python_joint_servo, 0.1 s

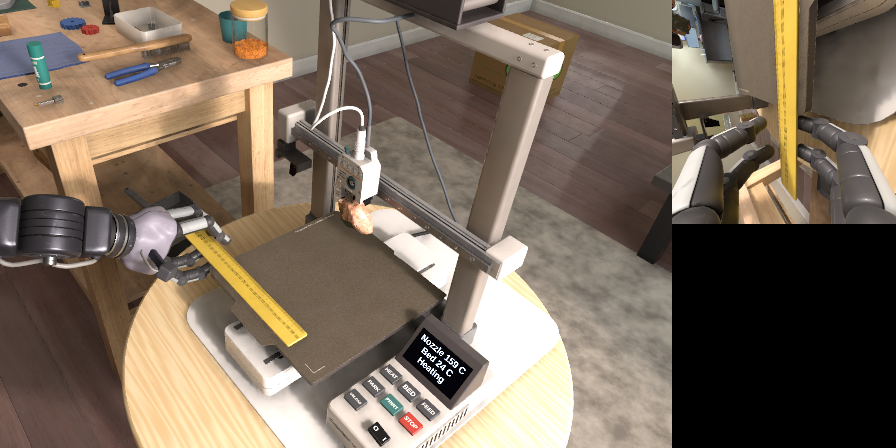R joints -54 57 49 41 -48 128, 394 678 10, 0 83 -56, 0 -56 -83, 29, tips 19 -26 146, 18 19 146, -18 20 146, -18 -19 145. Torso joints 648. Camera 1001 379 603, -57 53 -63, 64 76 6
arm.servo_j([-0.944, 0.057, 0.049, 0.707, -0.837, 2.234])
arm.gripper.move(0.029)
arm.move_thumb(0.019, -0.026, 0.146)
arm.move_index(0.018, 0.019, 0.146)
arm.move_middle(-0.018, 0.020, 0.146)
arm.move_ring(-0.018, -0.019, 0.145)
torso.move(0.648)

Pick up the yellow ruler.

arm.gripper.move(0.024)
arm.move_thumb(0.019, -0.021, 0.146)
arm.move_index(0.018, 0.017, 0.146)
arm.move_middle(-0.018, 0.018, 0.146)
arm.move_ring(-0.018, -0.018, 0.147)
